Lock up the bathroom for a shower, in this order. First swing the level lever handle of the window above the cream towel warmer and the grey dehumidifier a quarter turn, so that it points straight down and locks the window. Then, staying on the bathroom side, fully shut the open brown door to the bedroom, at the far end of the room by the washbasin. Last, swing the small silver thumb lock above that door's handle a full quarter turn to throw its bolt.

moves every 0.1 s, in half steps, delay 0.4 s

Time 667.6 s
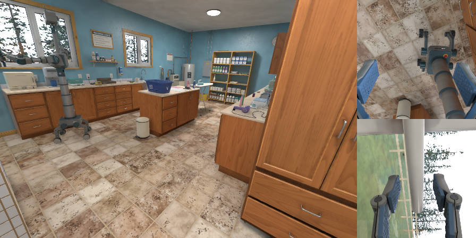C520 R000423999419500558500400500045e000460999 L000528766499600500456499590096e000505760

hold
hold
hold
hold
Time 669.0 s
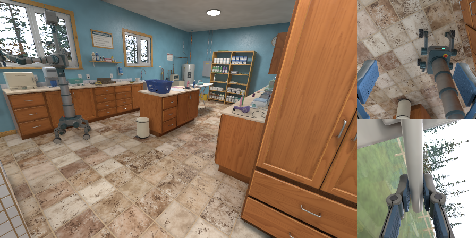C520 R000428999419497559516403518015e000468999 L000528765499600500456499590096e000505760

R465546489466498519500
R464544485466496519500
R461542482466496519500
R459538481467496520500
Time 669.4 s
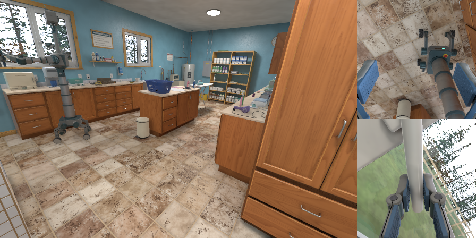C520 R000434999419498559531413539016e000477999 L000528766499600500456499590096e000505760

R457536478467496520500
R455534476467496520500
R454532472467496520500
R453528470467496520500
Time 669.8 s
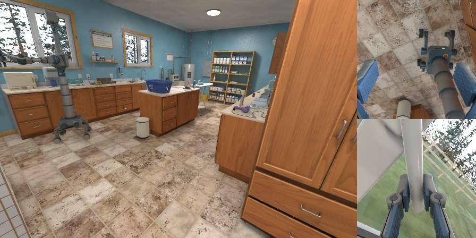C520 R000438999420498560544430557016e000483999 L000528766498600500456499590096e000505760

R453524468465496522500
R451522466467496523500
R451518463468496522500
R453514465468496522500
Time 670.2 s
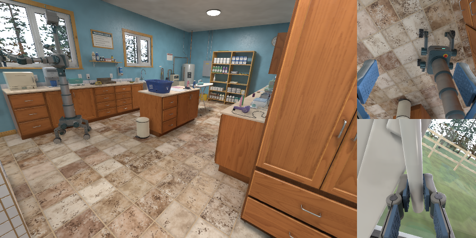C520 R000442999420499560553452570016e000487999 L000528766498600500456499590096e000505760

R456510465471496522500
R460506469475496518500
R463504469480496514500
R465504472484498509500
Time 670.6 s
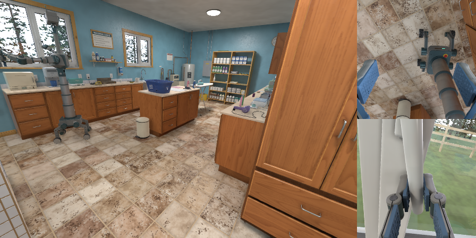C520 R000444999420500560558479578015e000492999 L000528767498600500456499590096e000505760

R465504469490498507500
R464504468496496504500
R463504464
R463504464
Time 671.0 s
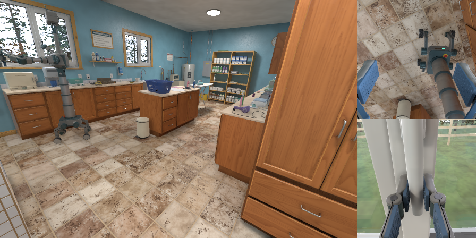C520 R000445999420500559559499580015e000497999 L000528767499600500456499590096e000505760

hold
hold
R479500484500496500500
R494498503501496499500
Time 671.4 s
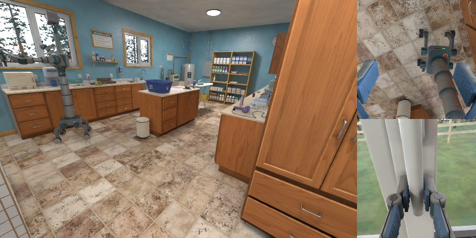C520 R000445999420500560560502580016e000499999 L000527768498600500456500590096e000505760

R497498506
R497498503499498501540
R496498501499498501540
R496498501499500501540
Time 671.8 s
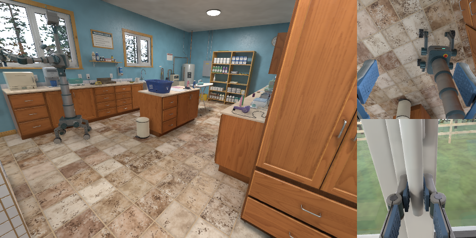C520 R000445999419501559559502581015e000498999 L000528767499600500456499590096e000505760

R501496501499500501532
hold
hold
R516494496
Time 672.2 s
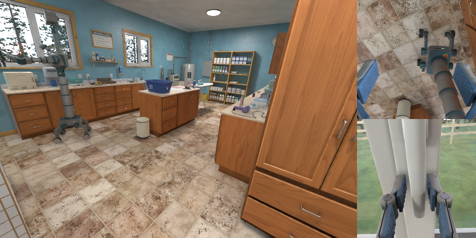C520 R000445999419500558558501581037e000496999 L000528766499600500455499590096e000505760

R529496484
R546496467e566446534 L506502497
R566494451503498500500e585430535 L516518499e513504493
R581500440504498499500e587438528 L527538499e527506485
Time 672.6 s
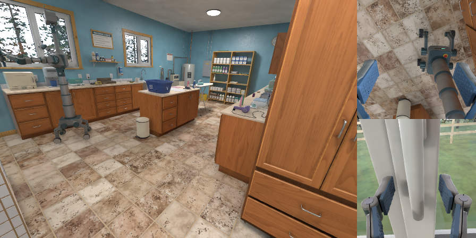C520 R000445999419500558558502581060e000496999 L000528766499600500456499590096e000505760

R571516427511494497500 L540562498e542516480
R549532418520488495500 L545578498e550532480
R524544417526484492500 L545588498e549540484
R505550421529482492500 L544588500e548538487
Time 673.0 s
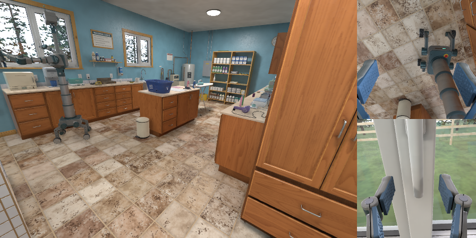C520 R000445999419499558558500581060e000485999 L000532766499600500456500590096e000505759

R498556422531480492500 L548588501
R501556422531480492500 L549588503
R504556422531482495500 L548586501
R501558419531482495500 L550588500
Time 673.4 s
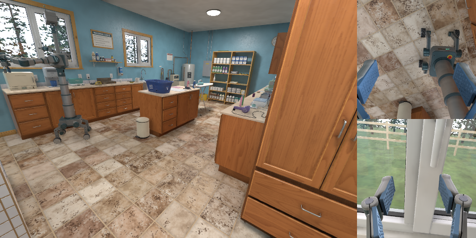C520 R000453999414493550550485585060e000478999 L000549766499600500456500590096e000511754

R495560416531480492500 L550588500
R492560419531482492500 L550588500
R489566419531482495500 L550588500
R488568420531482495500 L550588500
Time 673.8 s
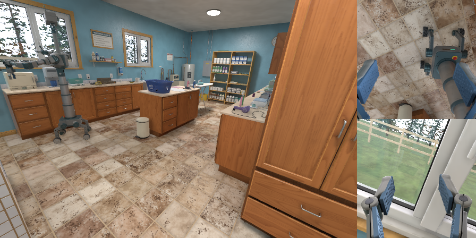C520 R000466990407487535537463585060e000477999 L000569767499600500455500590096e011519752

R488570423530482494500 L548588501
R489572425528482495500 L548588501e528516504
R494572423528482495500 L550586500
R498574425527484494500 L550586500
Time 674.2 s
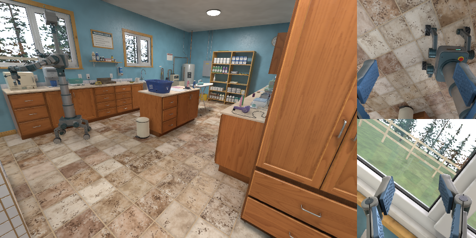C520 R000481972403485518524441578060e000479999 L000590767499600500455499590096e021525752

R505576427527484494500 L548588501
R509576428526484495500 L550588500
R513576430524486496500 L550588500
R519576430526486495500 L548586501
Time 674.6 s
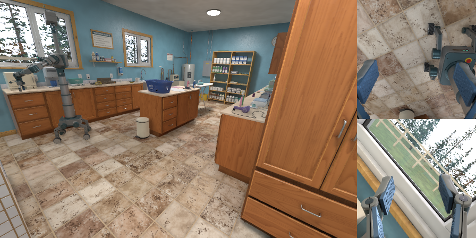C520 R000497956401487503512425565060e000487999 L000610767499600500455499589096e028529753

R523576431526484495500 L548586501
R527576433526484495500 L549588503
R531576434526486495500 L550588500499502501500
R534576434524486494500 L548586501e499532520
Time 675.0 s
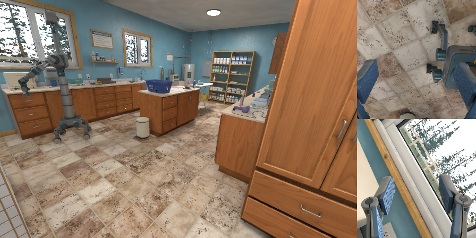C520 R000515940401491490502413550060e000497999 L000630767499600501455499589096e033535756

R539576436523484495500 L548586501e495534521
R543576437526484495500 L548586501
R545574440526484495500 L548586501
R550572442526484495500 L548586501
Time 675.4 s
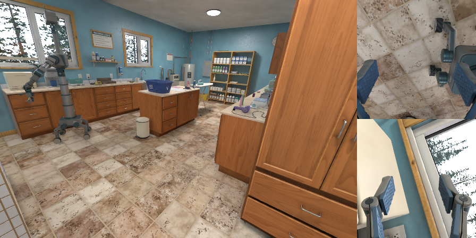C520 R000532925402499478494405532060e000508999 L000650767499600500456499590096e035543760

R552570445526484495500 L549586503
R549566450526486495500 L548586501
R541552461520488495500 L545584501
R529534475513492496500 L541576503500500500500
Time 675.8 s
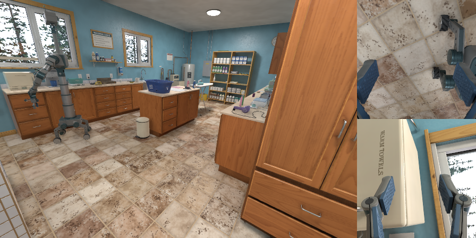C520 R000550912406507467488402513060e000519999 L000670768499600501456499590096e034551765

R516516488507496499500 L532558502
R506504497503498500500 L524540502
L511520500
R501496501
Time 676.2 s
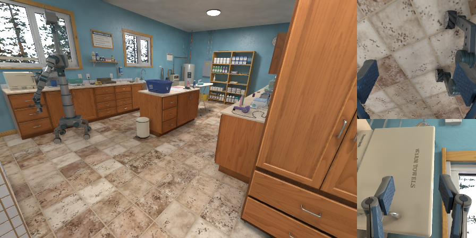C520 R000563902410517460484401495060e000528999 L000689768499600501456499590096e031562776

hold
hold
hold
L501496501
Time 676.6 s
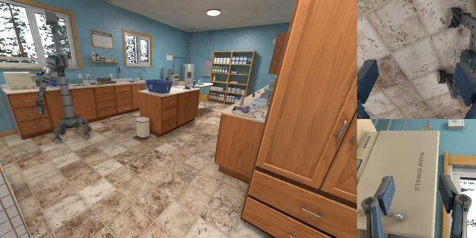C520 R000564901410518460484402492060e000530998 L000697768499600501456499590096e027570786

R501498501
R500498503
hold
hold
hold
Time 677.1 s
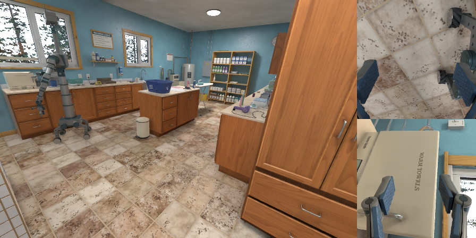C520 R000564901410518460484402492060e000530998 L000697768499600500456499590096e027570786

hold
Re514518503
Re528534504
R506498500e534540504
Re537544501
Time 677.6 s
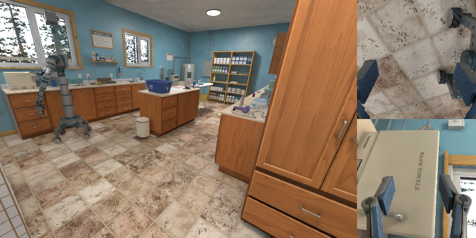C520 R000564901410518460484402492060e000530998 L000697768499600500456499590096e027570786

Re542550498
Re545552496
Re548554490
Re553558486
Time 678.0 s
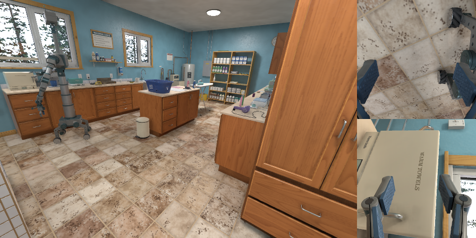C520 R000564901410518460484402492060e000535999 L000697768499600500456499590096e026570787

R501496499e556560480
Re557562473
R503498500e560562468
Re553552469
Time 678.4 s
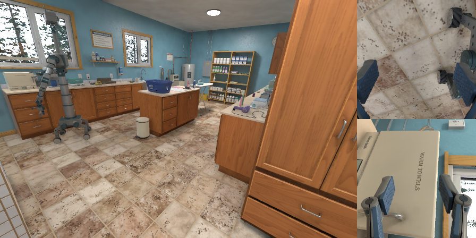C520 R000564901410518460484402492060e000546998 L000697768499600500456499590096e026570787

Re529528481
hold
hold
E502500
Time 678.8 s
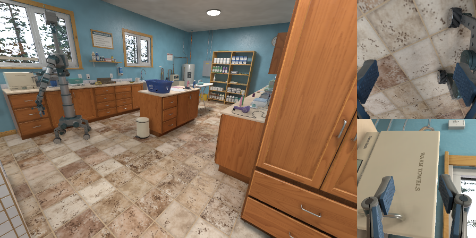C520 R000565901410518460484402492060e000559993 L000697768499600500456499590096e026570787

E516504
E542511
E576520
E607529
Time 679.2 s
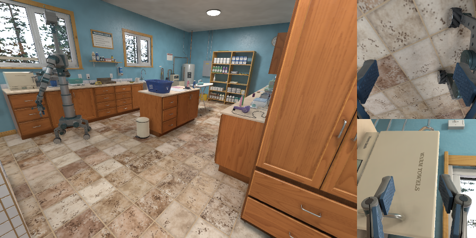C520 R000565901410518460484402492060e000562991 L000697768499600500456499590096e026570787

E631535
E643538
E644538
E632535
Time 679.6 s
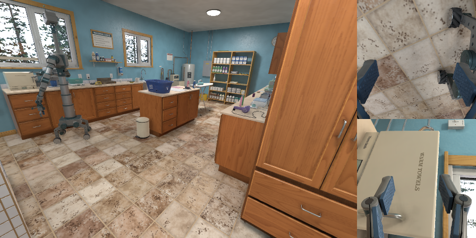C520 R000564901410518460484402492060e000562991 L000697768499600500456499590096e026570787

E610529
E578521
hold
hold
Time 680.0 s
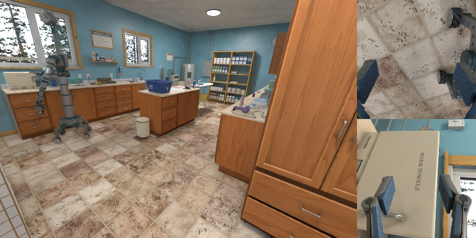C520 R000565901410518460484402492060e000562991 L000697768499600500456499590096e026570787

hold
hold
hold
hold
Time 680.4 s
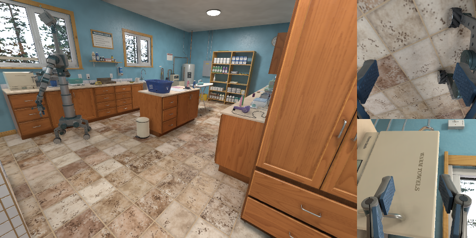C520 R000564901410518460484402492060e000562991 L000697768499600500456499590096e026570787

hold
B500500501
B500501505
B501502509
L502498501 B502503514
B502504520
B502506526
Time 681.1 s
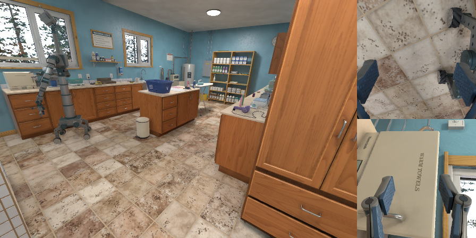C520 R000565900410518460484402492060e000562991 L000697768499600500455499590096e026570787

B503507531
B504508536
R504496497500498500500 B504508540
B505509545
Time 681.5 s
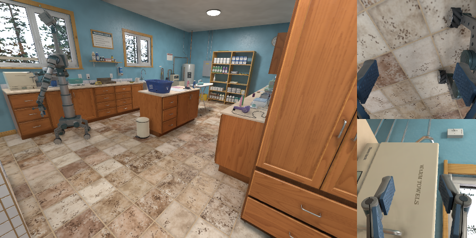C520 R000565892412518455485402492060e000562987 L004697766499600500451499587096e031570786

B505511550
B505512555
B505513558
B506513562
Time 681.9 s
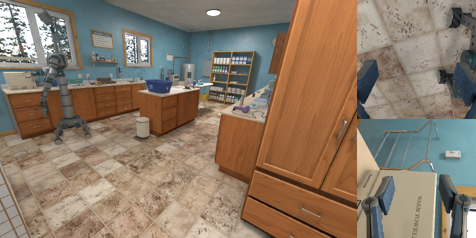C520 R000565872418518445486402490060e000562977 L018697762499600500441499581096e042570785

B506514566
B507515569
B507516572
B507516575
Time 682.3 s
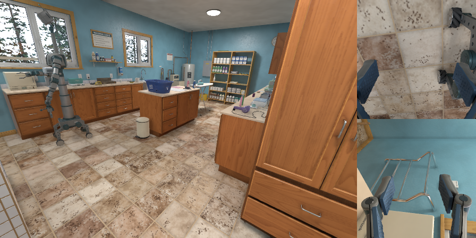C520 R000565846427518434487402488060e000562959 L037697759499600500430499571096e058570786

B507517578
B507518580
B507518581
B508518583
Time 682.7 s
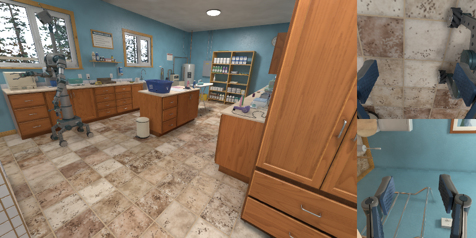C520 R000565806445518418490402485060e000562934 L067697761499600500415499553096e079570791

B508518584
B507519585
B507519585
B508519585
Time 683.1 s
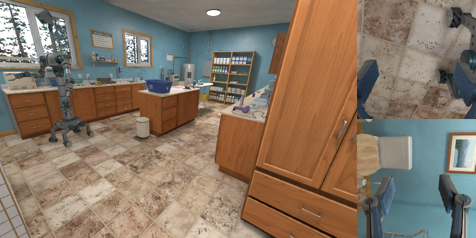C520 R000565770467518407494402483060e000562902 L098697771499600499405499531096e101570802

B508518585
B508518585
B507518584
B507518583
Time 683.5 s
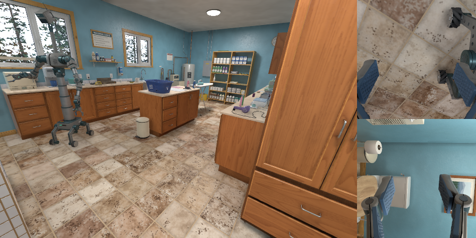C520 R000565740492518402499402482060e000562867 L126697788499600499400499505096e121570820

B507518581
B508517578
B507517576
B507516574
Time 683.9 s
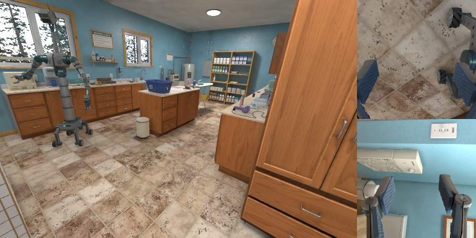C520 R000565720517518403503402483060e000562833 L149697812499600499402499479096e136570842

B506515571
B506514567
B506514564
B506513561
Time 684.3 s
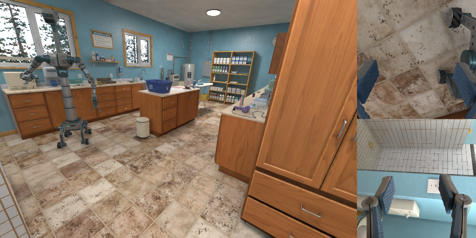C520 R029565711540518410507402484060e000562805 L164697839500600499410499456096e144570865

B505512556
B505512552
B505511547
B505509543
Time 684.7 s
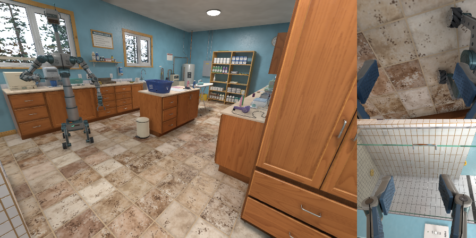C520 R065564712557518420511402486060e000562785 L171697865500600499421499439096e147570886

B504508538
B503507533
B502506528
B502505523
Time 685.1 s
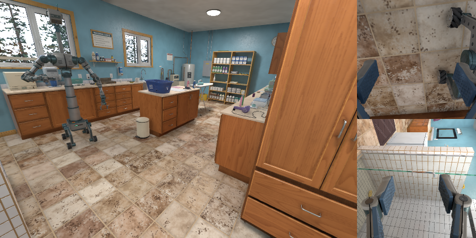C520 R092564718569518430513402488060e000562772 L173697884500600499431499428096e146570903

B502504518
B502502512
B501501506
hold
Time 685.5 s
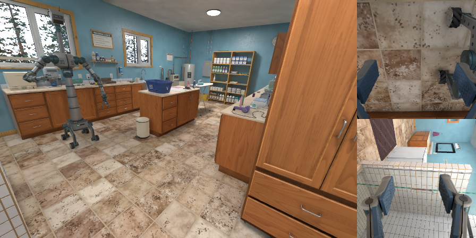C520 R108564723575518437514402489060e000562766 L173697897500600499438499421096e143570913

hold
hold
B502500500
B506499500
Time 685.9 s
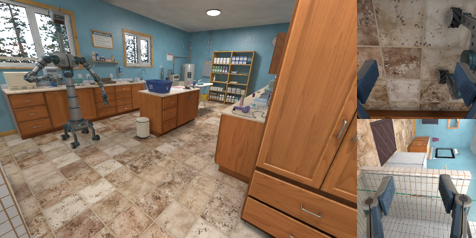C520 R114564725577518439514402489060e000562763 L172697901500600499441499419096e142570917

B511499500
B515498500
B519497501
B524496501
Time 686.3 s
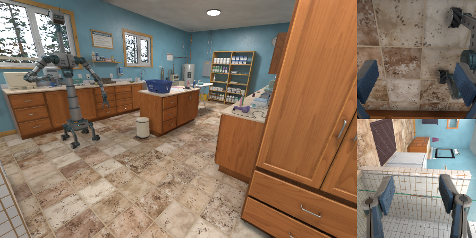C520 R114564725577517439514402490060e000562763 L173697900500600499441499419096e143570917

B529496500
B533495500
B537495501
B541495501
